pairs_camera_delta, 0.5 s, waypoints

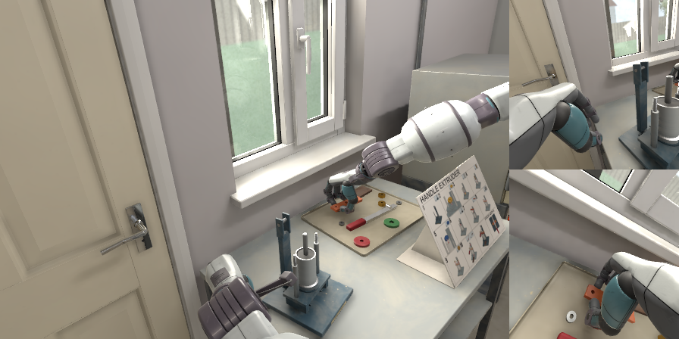R 288 134 1148, 0 91 42, -50 -37 79, 11, tips 24 36 133, 26 79 135, 9 56 79. L -28 267 733, 24 59 77, 59 55 -60, 20, tips 22 -38 153, 30 -78 154, 6 -78 155. Base. Camera 663, -9 -90 -42

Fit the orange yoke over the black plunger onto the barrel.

R: position x=-15 y=-50 z=-43 rotation rx=-0.1 ry=-0.3 rz=-0.3 grip=-11 thumb thumb_x=+3 thumb_y=+22 thumb_z=-10 index index_x=+4 index_y=-21 index_z=-11 middle middle_x=+0 middle_y=-1 middle_z=+1 | L: position x=+0 y=+0 z=+0 thumb thumb_x=+0 thumb_y=+0 thumb_z=-1 index index_x=+0 index_y=-1 index_z=+0 middle middle_x=-1 middle_y=+0 middle_z=+0 | base forward=+0 left=+0 turn_left=+0.0
